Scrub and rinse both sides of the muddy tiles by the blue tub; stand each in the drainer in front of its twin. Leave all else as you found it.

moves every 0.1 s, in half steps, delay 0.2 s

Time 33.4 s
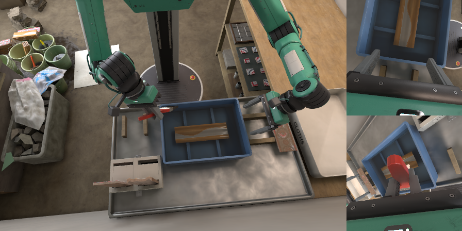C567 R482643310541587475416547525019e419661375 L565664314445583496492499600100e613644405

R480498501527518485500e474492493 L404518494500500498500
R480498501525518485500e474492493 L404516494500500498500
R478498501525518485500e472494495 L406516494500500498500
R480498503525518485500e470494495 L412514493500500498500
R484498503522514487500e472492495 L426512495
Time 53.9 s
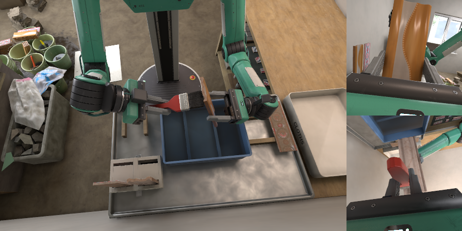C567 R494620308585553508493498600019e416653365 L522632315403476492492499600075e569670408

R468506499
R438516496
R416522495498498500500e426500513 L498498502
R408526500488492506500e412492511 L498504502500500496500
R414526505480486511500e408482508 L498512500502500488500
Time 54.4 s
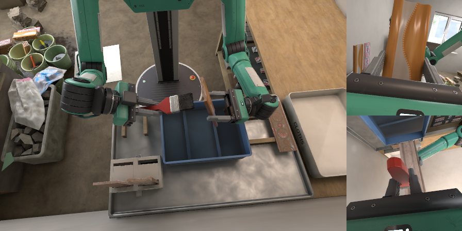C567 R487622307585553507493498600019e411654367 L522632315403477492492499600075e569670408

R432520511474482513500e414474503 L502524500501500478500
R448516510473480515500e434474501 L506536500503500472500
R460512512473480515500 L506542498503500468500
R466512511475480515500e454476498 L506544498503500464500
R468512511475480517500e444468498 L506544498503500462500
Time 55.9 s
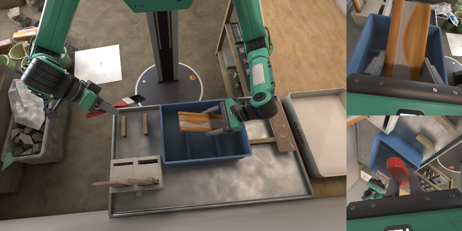C567 R448636313554584494436546562019e367640375 L525668312421561494492499600075e591659402

R468508509475482515500 L494562500503500464500
R468506509473482515500 L494564500503500470500
R468506509473480515500 L496562502503500478500
R468508509473480515500 L498554502501500486500
R470506509473480515500 L502542502
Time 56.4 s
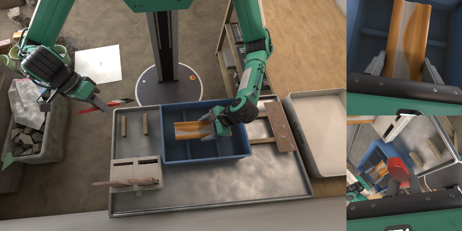C567 R439638315543588480420548536019e358637381 L524686312444583496492499600075e591657398

R470506509473480515500 L518526505
R470506509473480515500 L532512507
R470506509475482515500e478500539 L518504503
R470506509475482515500e480500541 L492500500
R470506507473480515500 L468498499
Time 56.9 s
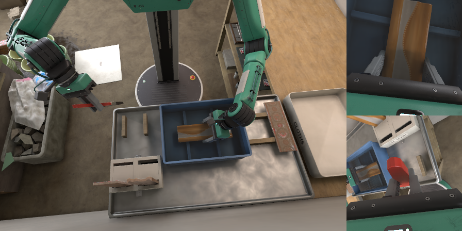C567 R430641317536587465409541508019e348632391 L528695312448585497492499600075e591658400

R470504507473480517500 L456496498
R470504509473480515500 L464496499
R470504509473480515500
R472504509473480515500 L516498503
R472504509473482515500 L540498506
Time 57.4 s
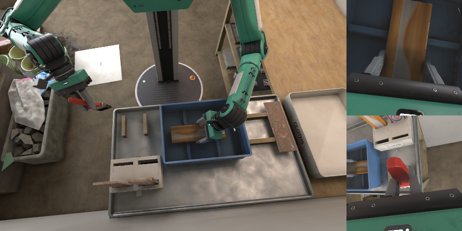C567 R422643319531580450405525482019e340628403 L520695311448585497492499600075e587659398

R474504509475482515500 L548498506
R476504509477482515500 L542498506
R482502507482488511500 L506498502
R488500504488492506500 L470498497
R494500502494496502500 L450498496
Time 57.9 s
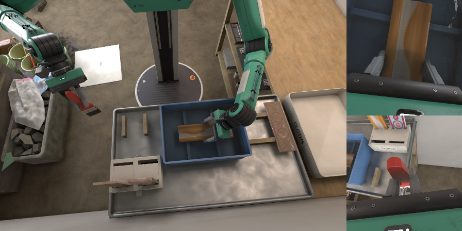C567 R414644321530571437408505462019e330616417 L529695312448585497492499600075e591658400

R498498502 L452498498
L482498501
L512496504
L518496503
hold
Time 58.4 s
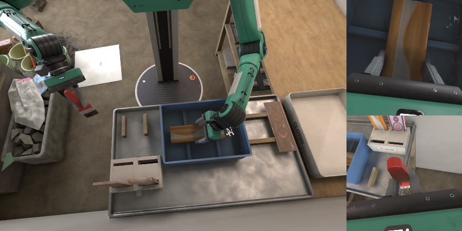C567 R413645321531569435409502459019e328613420 L520695311448586497492499600075e586660398

hold
hold
hold
hold
R504498504 L504500502
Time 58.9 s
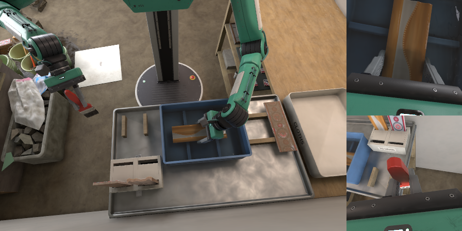C567 R413645321530569435409502459019e328613420 L521695311448585497492499600075e587659398

hold
hold
hold
L524496505
L542496506
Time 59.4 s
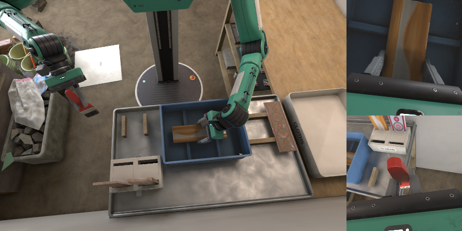C567 R414645321530569435409502459019e329613419 L522695311448585497492499600075e587659398

L536498505
L512498504
L482498499
L460498498
L456496498
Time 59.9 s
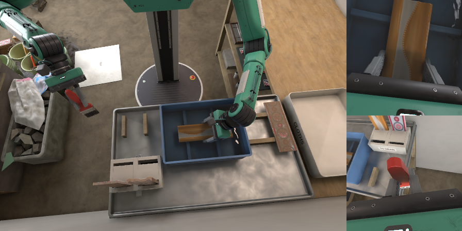C567 R414644321530569435409502459019e329613420 L527695312448585497492499600075e590658400

L466498499
L500498502
L536498505
R502496504 L554498506
L548498508
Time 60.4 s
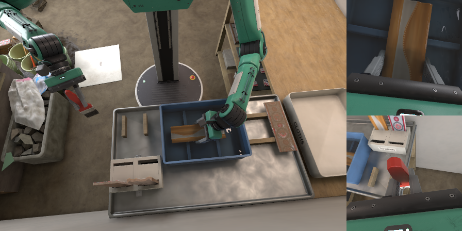C567 R413645321531569435409502459019e329613419 L521695311448585497492499600075e586660398

L518498503
L482496499
L460496498
L456496498
L472498499
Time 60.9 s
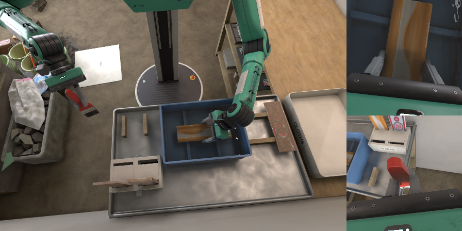C567 R414644321530569435409502459019e328613420 L525695312448585497492499600075e589659400

L494498502
L522498505e518494503
L542498506
L544498506
L532498505
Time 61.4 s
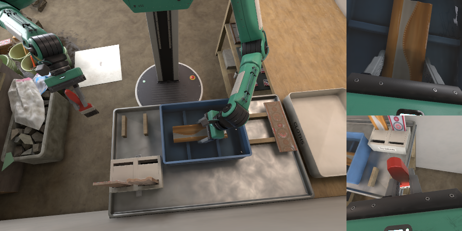C567 R413645321531569435409502459019e328613420 L523695312448585497492499600075e588659398

L498498500
L466498497
L450498498
L456498498
L488496500
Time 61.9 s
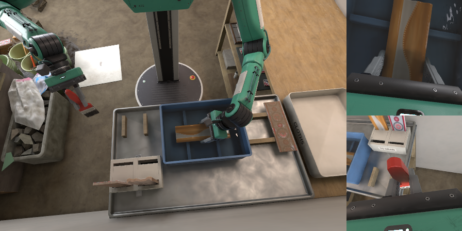C567 R414644321530569435409502459019e328613420 L523695312448585497492499600075e589659399

L522496505
L544498506
L548498506
L530498505
L502498502
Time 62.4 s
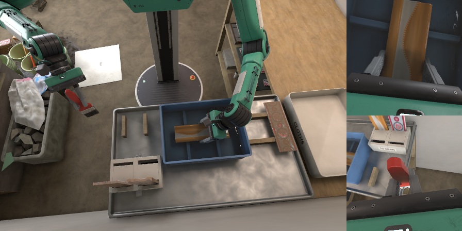C567 R414644321530569435409502459019e328613419 L526695312448585497492499600075e589659399

L476498499
L460496498
L460496498
L474498499
L508498502
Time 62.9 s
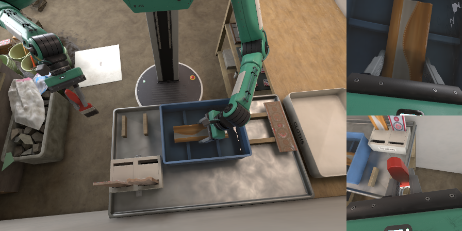C567 R413644321530569435409502459019e328613420 L522695312448585497492499600075e588659399

L538498506
L552498508
L546498506
L514498501
L482498499
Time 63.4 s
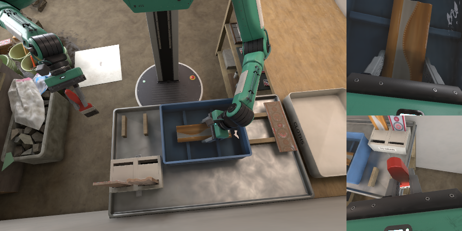C567 R414644321530569435409502459019e328613419 L526695312448585497492499600075e590659400

L472498499
L480496501
L492496502
hold
hold
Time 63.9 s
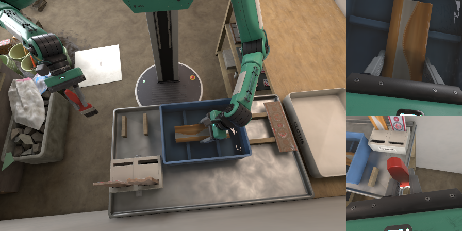C567 R413645321530569435409502459019e328613420 L524695312448585497492499600075e588659399

hold
L500492502
L500484500
L502472500
L502460502498500500500
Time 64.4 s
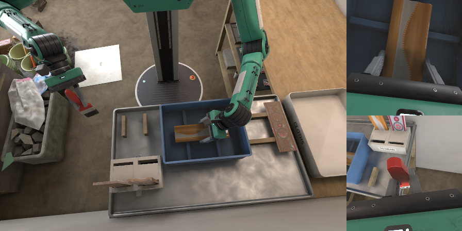C567 R414644321530569435409502459019e328613420 L524694312448585497492499600075e588659399

L498448502496506494500e513484483
L496438502492510490500
L494436500485516485500
L492440500481520479500
L490444500481520477500
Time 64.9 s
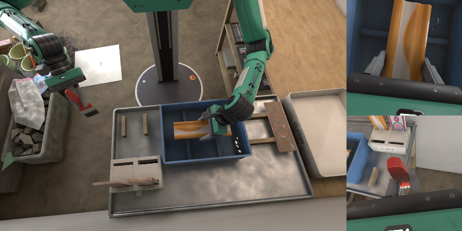C567 R414644321530569435409502459019e328613420 L523682312453588495497504600075e591656395

L490446498481520479500
L488448498481522479500
L486450499481522477500
L484452499481522477500
L482456499481520479500
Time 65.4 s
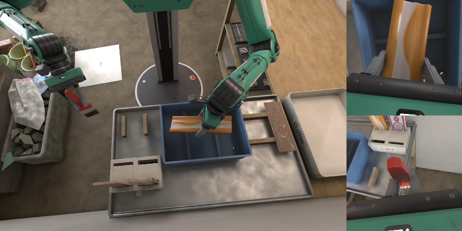C567 R414644321530569435409502459019e328613420 L520668311471594486520521596075e592650387

L480462497481520479500
L476464495481522477500
L474466495481522477500
L472470495481520479500
L470474495481520479500
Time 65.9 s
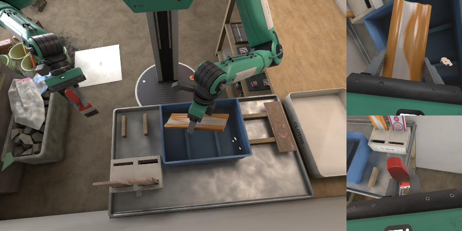C567 R414644321530569435409502459019e328613420 L514657309487595472545530584075e589643377

L468474493481522477500
L468474493481522477500
L468476493481520479500e481472467
L468476495481520479500e481472469
L468476493481522477500e479472471
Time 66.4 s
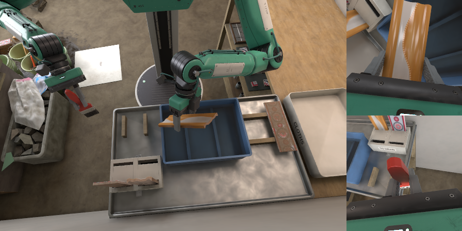C567 R413644321530569435409502459019e328613420 L505651307501590457567532567075e584637368

L464478491481522477500e475474471
L462478490481522479500e473474471
L461480488481520479500e473474471
L459482486481520479500
L453486480479522477500
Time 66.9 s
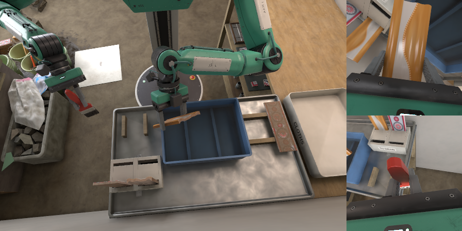C567 R413645321530569435409502459019e329613420 L495646304508580440585526546075e577629360

L449490474479522477500
L447496468481522479500
L440500460481522479500e453472474
L438506454481520479500e447472476
L440508452483520479500e447478480
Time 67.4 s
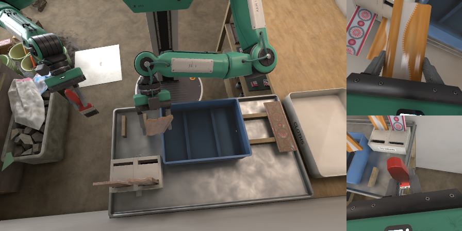C567 R413644321530569435409502459019e328613419 L482644297510566426596514526075e567623353

L454514456487516484500e457488488
L472520459492510490500e470496493
L491522466494506496500e484502499
L503524470e492506502
L507524474e494506502
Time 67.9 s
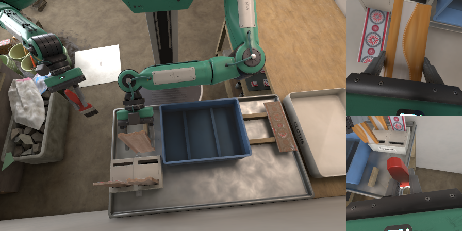C567 R413645321531569435409502459019e329613419 L468649283508553416600499509075e555618348

L507522478
L503514486
L504506492
L502502498
hold
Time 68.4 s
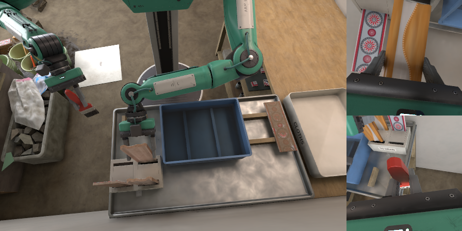C567 R413644321530569435409502459019e329613419 L469655277508553415600499509075e554619349

L502496504
hold
hold
hold
hold
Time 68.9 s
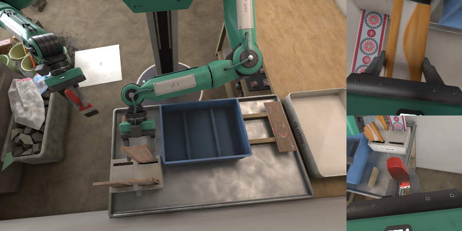C567 R413644321530569435409502459019e328613419 L469655276508553415600500509075e554620349

L502494504
hold
L502496502
hold
hold
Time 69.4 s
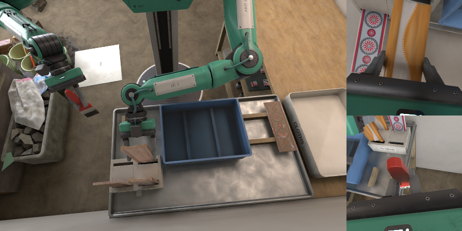C567 R413644321530569435409502459019e328613419 L469655277508553415600500509075e554620349

L502498502
L502502502
L502504500
L502506500
L502506500
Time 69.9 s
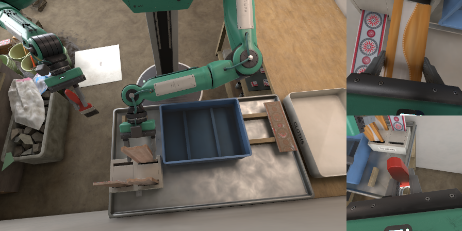C567 R413644321530569435409502459019e328613419 L469656276508553415600500509075e554620349

L502506500
L502504502
L502506504
L502506504
L502506502
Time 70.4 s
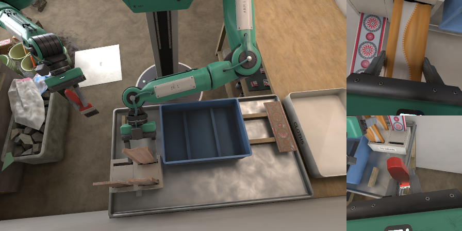C567 R413644321530569435409502459019e328613419 L469658276508553415600500509075e554621350

L502504502
hold
hold
hold
L502506504
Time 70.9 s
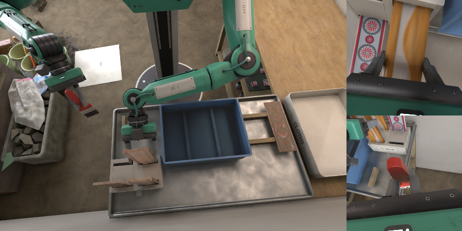C567 R413644321530569435409502459019e328613419 L469660276508553415600500509075e554622350

L502516504
L500528502e490508504
L500536502e490510504
L502534502e490512504
L504528504
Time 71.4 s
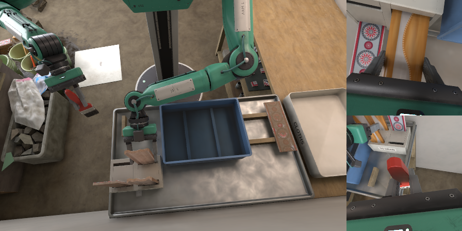C567 R413644321530569435409502459019e329613420 L469665276508553415600499509075e553624351

L502516504
L502508504
hold
L502498502500500500510
L502498502500500500508
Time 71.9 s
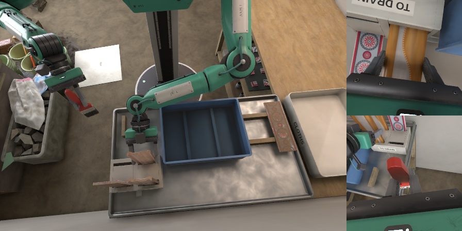C567 R413644321530569435409502459019e329613419 L469671276508552415600500509075e552626352

hold
hold
L502498502
hold
hold
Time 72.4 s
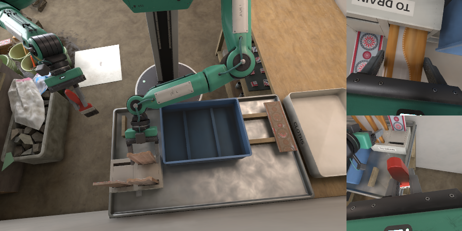C567 R413644321530569435409502459019e329613419 L469671276508552415600499509083e552626352

hold
hold
hold
hold
L500492510
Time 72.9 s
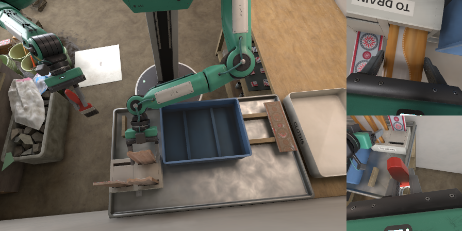C567 R413644321530569435409502459019e329613419 L469672276508552415600499509083e552626352

L499486522
L499478538
L498468552
L500462562500498502500e512496500
L507462564502494506500e514498501
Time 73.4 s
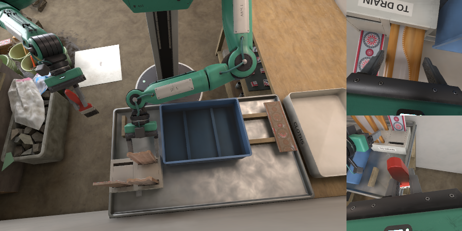C567 R413644321531569435409502459019e329613419 L469668282508553415600499509083e553627352

L520466551505488516500e522508507
L533472537505482526500e531516513
L541478524505478530500e535518517
L543482518507478530500
L543484514507478530500
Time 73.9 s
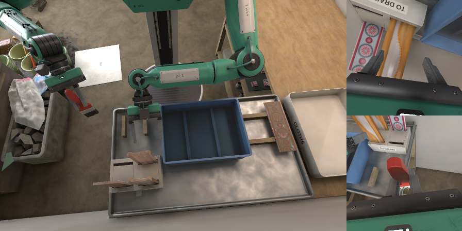C567 R413644321531569435409502459019e329613419 L473659295508557418597513519083e560628354

L541484514505478530500
L543484514505478530500
L543484514505478532500e533516521
L541484512505478530500
L541484512507480530500
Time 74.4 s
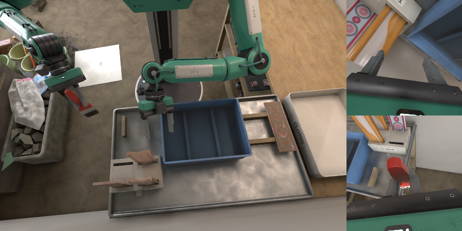C567 R413644321531569435409502459019e329613420 L484655298507564424584538540083e569634360

L541484514507480530500
L543484514505478530500
L543486514505478528500
L543486514505478528500e527514525
L543486514505478530500e529512527
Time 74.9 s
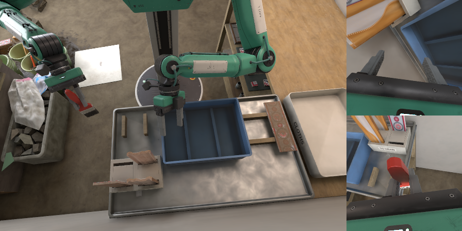C567 R413644321531569435409502459019e328613419 L494652301503570429563554556083e578639367

L545486512505478530500
L547488514505476530500
L549490514505476528500
L551492512505476528500
L551492512505476528500e529512535
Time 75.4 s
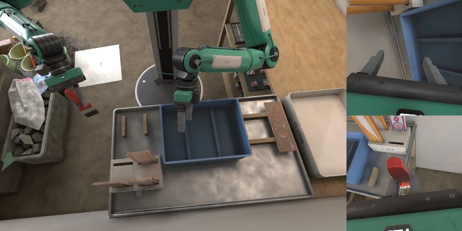C567 R414644321530569435409502459019e328613420 L507648305497575434529564571083e586644376

L553494514503476528500
L555496514503476526511
L557498512503474526500
L559498512505474526500
L561500512505474526500e528510543
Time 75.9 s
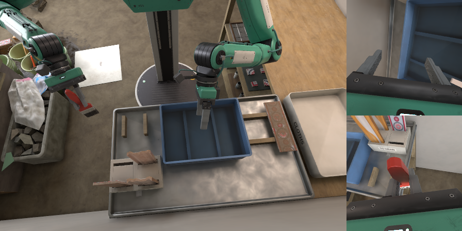C567 R414644321531569435409502459019e328613420 L521647307493576436495564577094e593648387

L563504512503472524500e530508545
L566506511503470524500e526508549
L568508511503470524500e520512553
L570510511503472522500e498530556
L572514511503470520500e470546559
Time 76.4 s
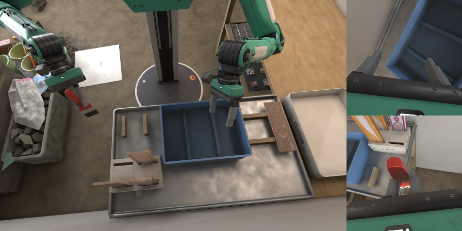C567 R414644321530569435409502459019e328613420 L539648310491577437460555573094e601651399

L574516511503468520500e452552558
L578518511503468520500e448548552
L580522511503468518500e454540546
L580524511503468518500e451536536
L582524511503468518500e449532528
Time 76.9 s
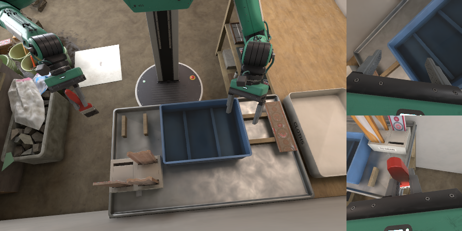C567 R414644321531569435409502459019e329613420 L559653312494578437430542558094e594662415

L582524511503468518500e443528518
L580522511503466518500e456518512
L578522511505466518500e458516502
L580522511505468518500e454514492
L582524511503468518500e462510490
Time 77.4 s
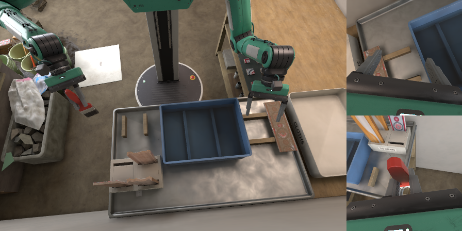C567 R414644321530569435409502459019e329613419 L581659315499579439410526535094e581670423

L582522511503468518500e459508480
L580522511503468518500e465506471
L574522509503468518500e483500477
L570520509503470516500e485498473
L554512508502478512500e479496469
